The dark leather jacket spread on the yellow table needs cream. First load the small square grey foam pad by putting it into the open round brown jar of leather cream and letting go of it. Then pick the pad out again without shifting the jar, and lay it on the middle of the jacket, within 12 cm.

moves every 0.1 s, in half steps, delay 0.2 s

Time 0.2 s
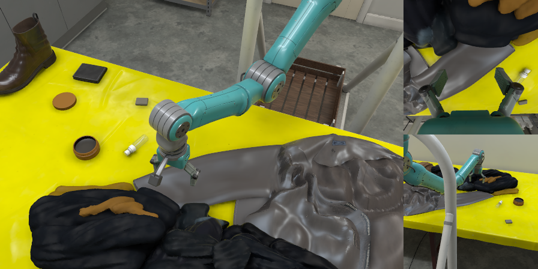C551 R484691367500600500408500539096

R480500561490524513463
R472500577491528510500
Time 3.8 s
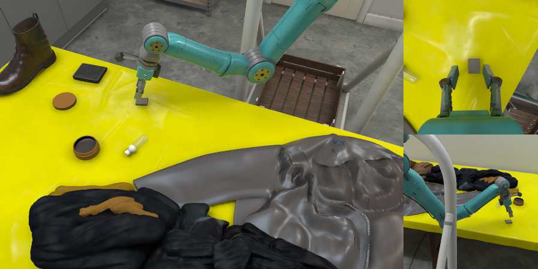C551 R446704465466594501502500600052

R505542511500502500500
R503536507
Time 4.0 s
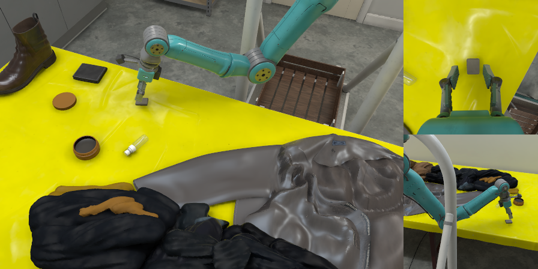C551 R447707466466594501503500600052

R503528503
R503520501
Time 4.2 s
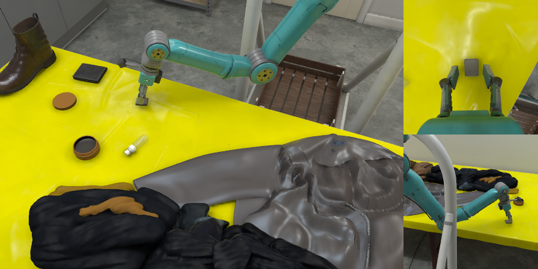C551 R447712467466594501504500600052

R501514502
hold
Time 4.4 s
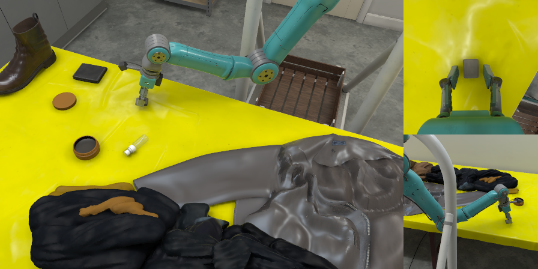C551 R447715467466594501504500600052

hold
R503496501
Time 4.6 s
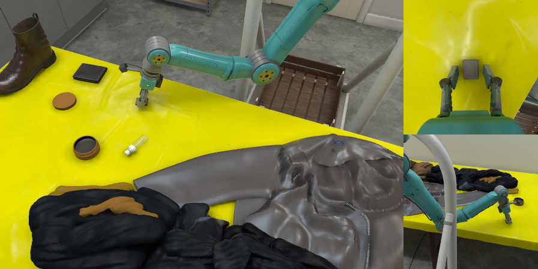C551 R447717467466594501504500600052

hold
R503498501500502500479
hold
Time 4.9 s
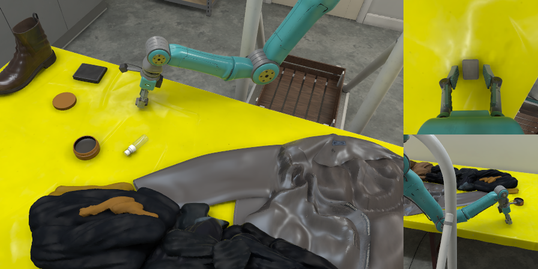C551 R447717467466594501504500600052

hold
R500496500
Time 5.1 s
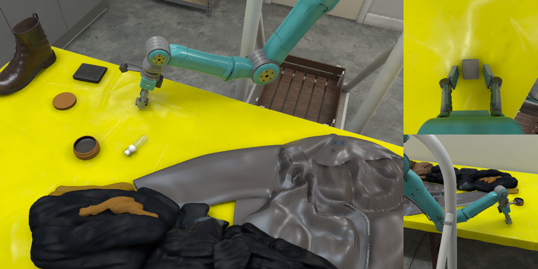C551 R447717467466594502505500600052

hold
hold
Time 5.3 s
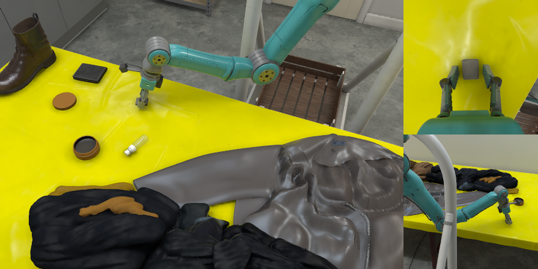C551 R447717467466594502505500600047

R503494501
R501482502
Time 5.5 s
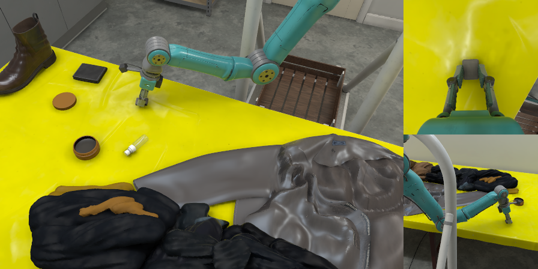C551 R447717467466594502505500600031

R500466500
R498448494500498500500
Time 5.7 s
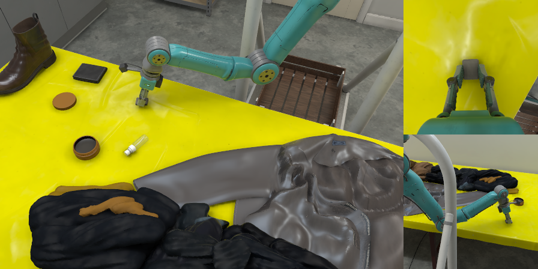C551 R447716467466594502505500600031

R493440488500496500500
R481446476500494500500
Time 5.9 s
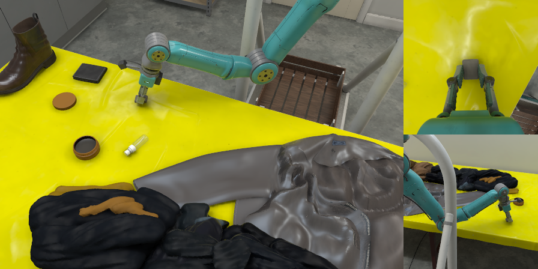C551 R447712467466594502504500600031

R474462465500492500500
R483480475500494500500
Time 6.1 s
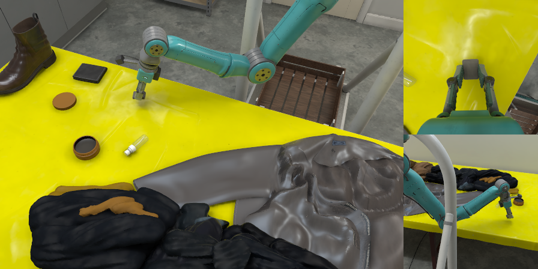C551 R445705465466594501503500600031

R496492491
hold
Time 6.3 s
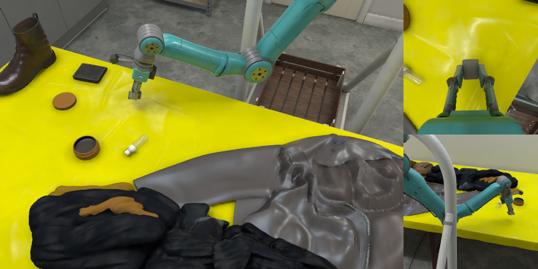C551 R443702461466594500500500600031

hold
R486498482500494500500
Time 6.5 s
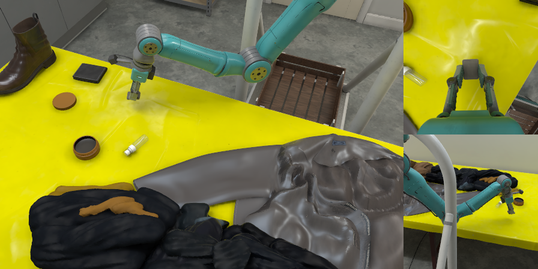C551 R442702460466594500499500600031

R469498459500490500500
R457498440500486500500
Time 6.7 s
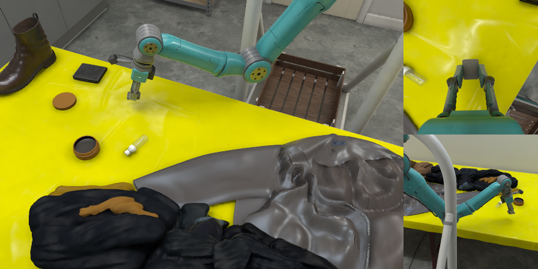C551 R442702460466594500499500600031

R451498430498484501500
R449500426498482501500
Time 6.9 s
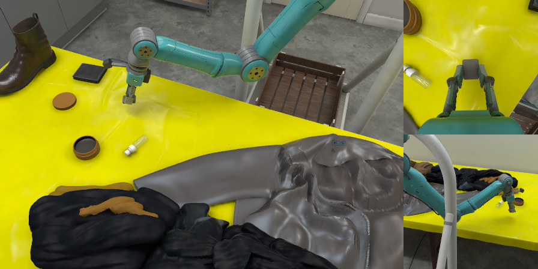C551 R438702454467594498494500600031

R449500426499482503500
R448498424499482503500
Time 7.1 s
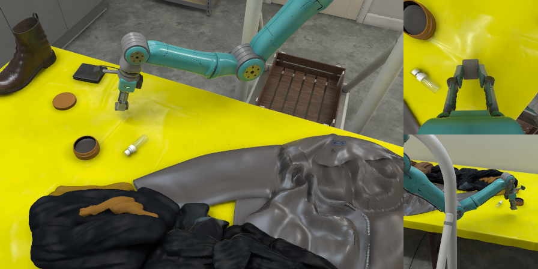C551 R432702446467594496488500599031

R446498425500482500500
R446500425500482500500
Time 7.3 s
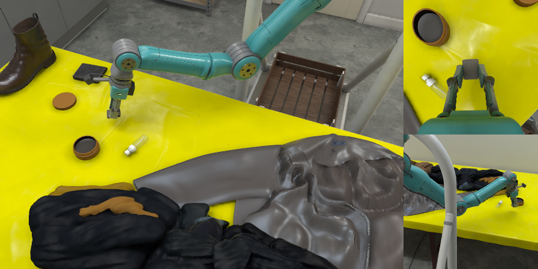C551 R426703437467594494481500598031

R450500428499482503500
R455498434499484503500
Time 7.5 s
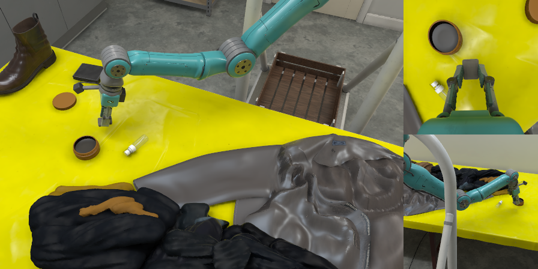C551 R420703429468594492474500597031

R460498441498486501500
R468496455498490501500
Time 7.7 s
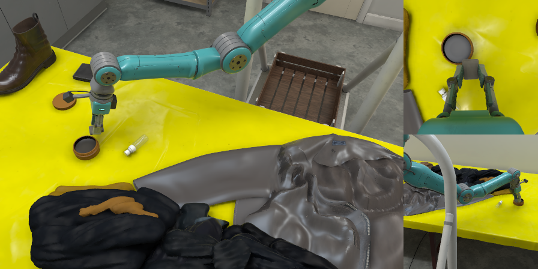C551 R414704421468594490468499595031

R478496468498492501500
R490496482
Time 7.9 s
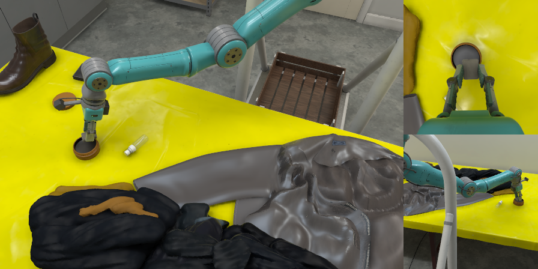C551 R410704415469594488463500593031

hold
hold
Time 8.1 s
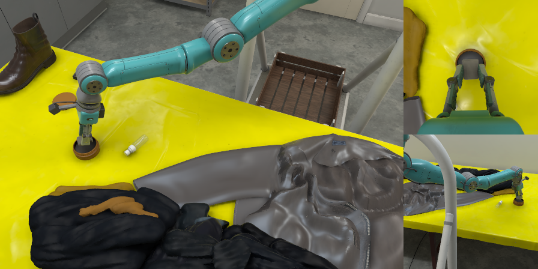C551 R408704412469594487461500592031

hold
hold
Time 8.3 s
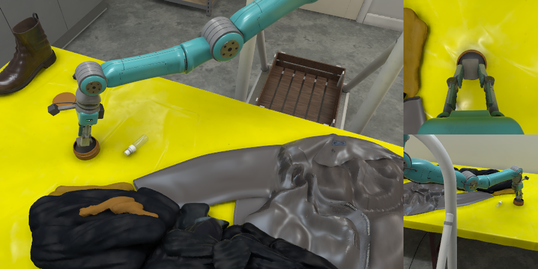C551 R408704411469594487461500592031

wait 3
R499512503
R496526502
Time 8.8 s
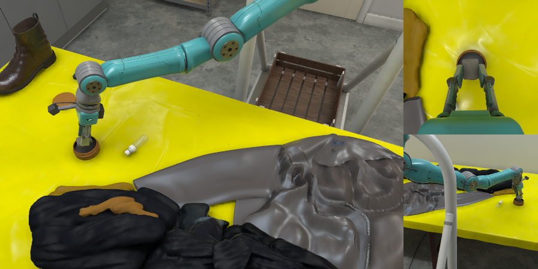C551 R408704411469594486461500592031

R498528501
R503522501
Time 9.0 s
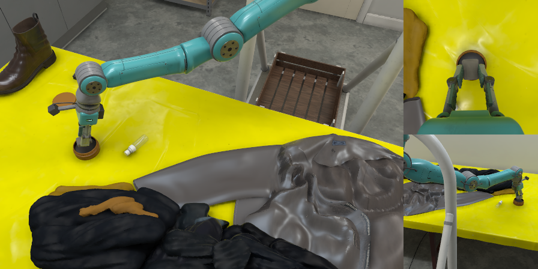C551 R408705411469594487461500592031

R503516501
R503510501
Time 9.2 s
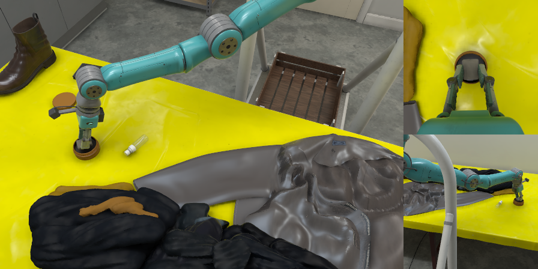C551 R407709411469594487461500592031

hold
hold
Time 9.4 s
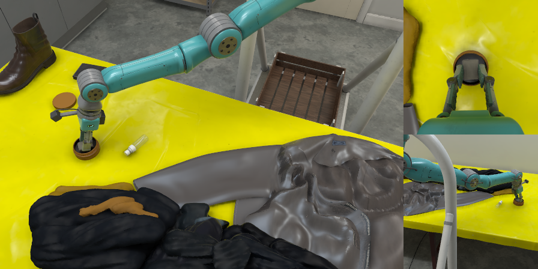C551 R407711411469594487461500592031

hold
R503498501500500500506
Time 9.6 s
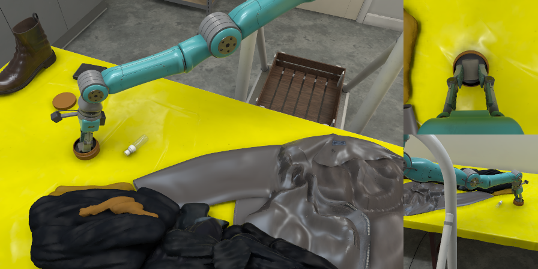C551 R407712411469594486461500592031

hold
hold
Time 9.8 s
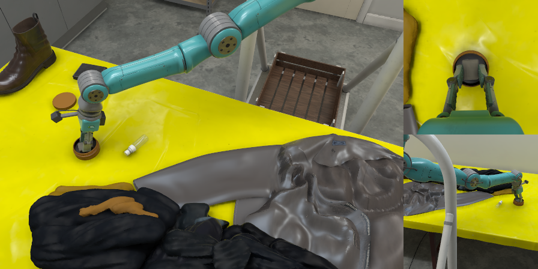C551 R407712411469594486461500592031

hold
hold
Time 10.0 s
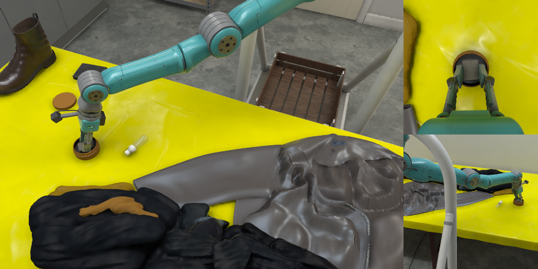C551 R407712411469594487461500592031

hold
R503492501
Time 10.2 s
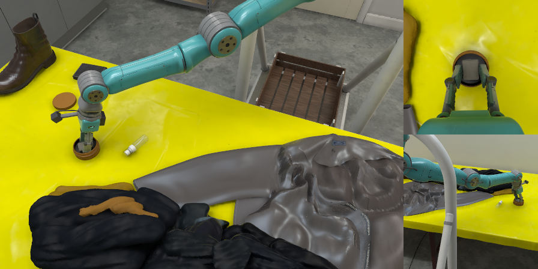C551 R407712411469594487461500592037

R503488501
R503480501
